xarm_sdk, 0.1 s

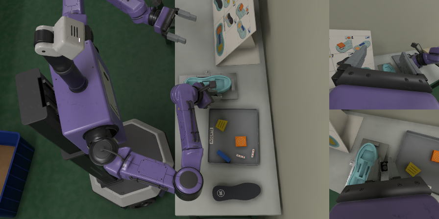R 513 -77 888, 63 11 -77, 16 -99 0, 23. L 483 142 1077, 76 -65 -11, -65 -76 -4, 94. Base. Camera 315 -665 2267, -1 40 -92, 95 -28 -13
right.set_servo_cartesian([513.4, -77.1, 888.1, -179.7, -39.8, 9.1])
right.set_gripper_position(206)
left.set_servo_cartesian([483.3, 142.4, 1077.5, -157.4, -83.3, -63.2])
left.set_gripper_position(850)
base.move(0.0, 0.0, 0.0)

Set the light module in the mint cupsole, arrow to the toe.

right.set_servo_cartesian([485.4, -30.4, 891.1, -179.7, -39.8, -3.4])
right.set_gripper_position(162)
left.set_servo_cartesian([483.2, 142.5, 1077.3, -157.5, -83.3, -63.1])
base.move(-0.3, 0.0, 0.0)
